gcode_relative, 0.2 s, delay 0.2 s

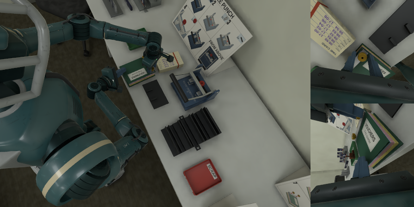R 422 130 856, 91 18 -37, -25 -49 -84, 0. L 536 38 864, 0 1 -100, -98 -21 0, 34. Base. Camera 132 -342 1745, 30 24 -93, 72 -69 5

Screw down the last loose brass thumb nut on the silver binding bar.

T1 G91 G1 X0.0 Y0.0 Z0.0 A0.0 B0.0 C0.0 S0.2
T2 G91 G1 X-0.2 Y-0.3 Z-0.2 A0.0 B0.3 C-16.5 S22.5
